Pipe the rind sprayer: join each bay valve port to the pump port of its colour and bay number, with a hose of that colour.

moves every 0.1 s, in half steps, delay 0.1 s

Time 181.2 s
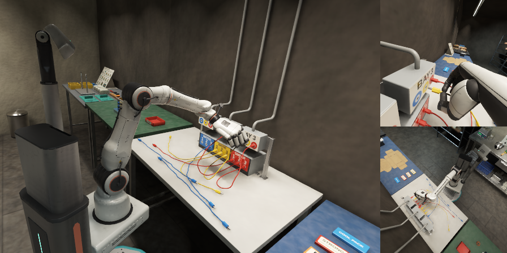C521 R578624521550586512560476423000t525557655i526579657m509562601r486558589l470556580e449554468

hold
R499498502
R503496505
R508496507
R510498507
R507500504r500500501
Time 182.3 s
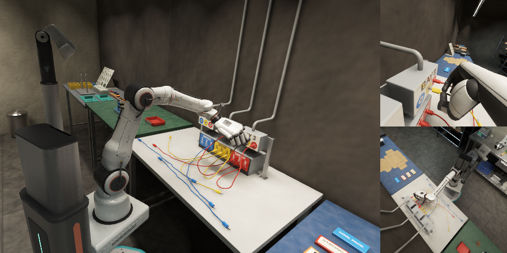C521 R580623523550586512560476423000t524557655i526579657m509562601r486558590l470556581e451555470

R511496514
R516496517
R522496519i501495498
R522498517
R518496516
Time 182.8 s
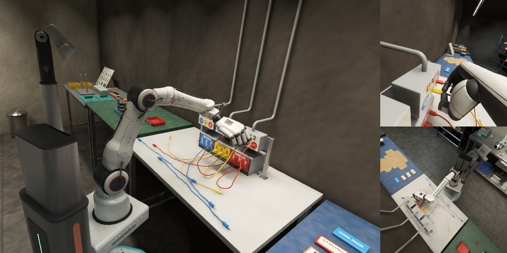C521 R583623526550586511559476423000t523557654i526579657m509562601r486558590l470556581e454557473

hold
hold
hold
R508498509t502503498i501496498l501500501
R503498505t502498499i500500499m499500502r500500501l501500502
R499498502t501491501i499507500m499500503r500500503l500500503
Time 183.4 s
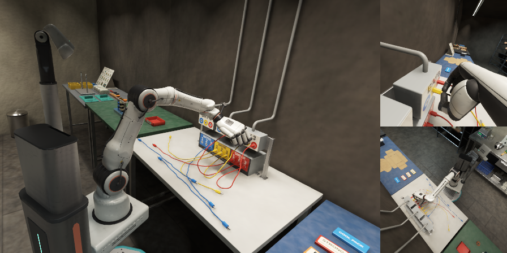C521 R583623526550586512559476423000t523557654i526579656m509562601r486558590l470556582e454557473

R498496499500500500500t501488501i499509500m500500503
R489486495500508500500i499509501m500500503r500499502l500500502
R479478486502518501500
R462476472504526499500
R449480460506532500500r500500501
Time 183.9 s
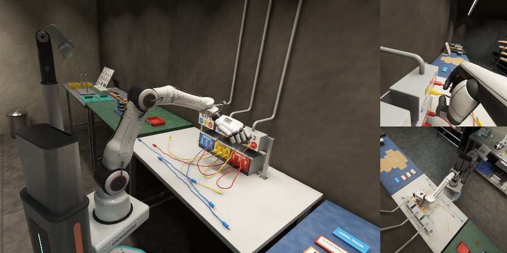C521 R579620523552585508550477416009t524545655i525589657m509562605r486557593l470556584e453556472

R439490451506536500500i500499500
R435502444506538500500
R432512439504538501500
R437520438504538501500
R443526438506538502500
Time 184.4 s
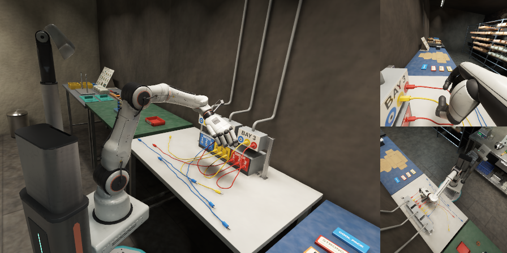C521 R562621507553585495518483403009t524545655i525588657m509562605r486557594l470556585e447554469

R448532437506538502500
R450538436504540501500
R454542437504540501500
R458546438506540502500
R460548436506538502500
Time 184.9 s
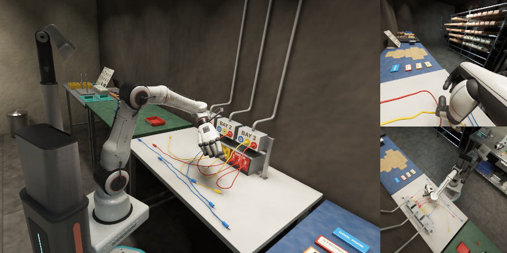C521 R549632490549585482483489402009t524545655i525588657m509562605r486557594l470556585e447553467

R462552437506538502500
R463552439506538500500
R463554439506538500500
R463554441506538502500
R466558444506538502500
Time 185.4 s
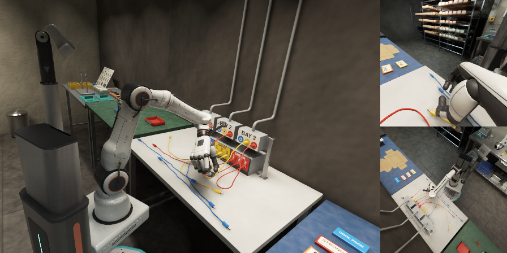C521 R538647473542586472450496413009t524545655i525588657m509562605r486557594l470556585e450554465

R469560449506538502500
R477556458506534502500
R485552466506530502500
R492542477504524501500
R498530487502516501500
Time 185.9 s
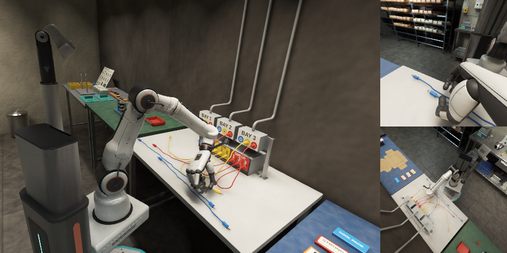C521 R533662463532588464427499432009t524545655i525588657m509562605r486557594l470556585e457556466

R500516494502508501500
hold
hold
hold
hold
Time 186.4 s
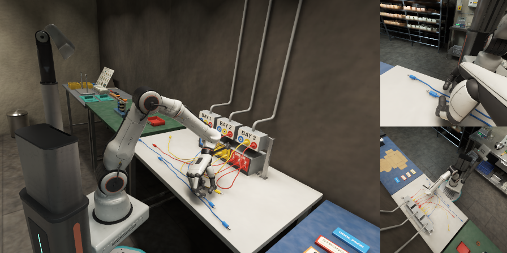C521 R533664462530588464424499435009t524545655i525588657m509562605r486557594l470556585e459557466

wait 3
R514504479t500505500i500495500
R529508458
R536510448t500504500i500494500
R536508448t500503500i501495500
R533508449
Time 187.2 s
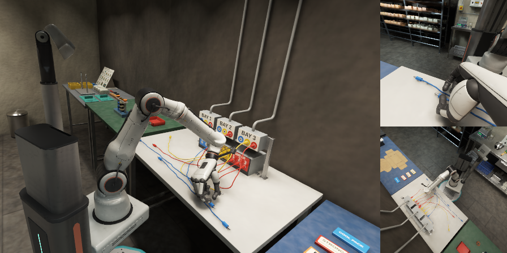C521 R540666452530588464424499435000t524550655i526582657m509561605r486557594l470556585e463558464

R532508453t500503500
R522516469t500500499i500498499
R508524486t501504498i501495497m500500498r500500497l501500498
R501522496t500500499i500498499m500501500r499500500l501500500
R498516499t500502499i500498499r499500500
